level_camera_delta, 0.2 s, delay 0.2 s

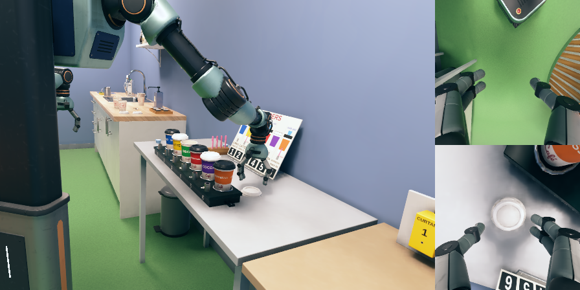R 171 397 1075, -1 100 0, -89 -1 46, 77, tips 0 -48 146, 12 47 146, -12 46 147. L -675 297 1286, -1 100 0, -80 -1 -61, 76, tips 0 48 145, 12 -46 147, -12 -46 146. Base. Camera 459, 2 24 97, 100 -7 0

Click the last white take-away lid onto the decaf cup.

R499515500500500499501t500501500i500500500m500500500 L500500499500500500501t500500500i500501500m500499500 B500500500
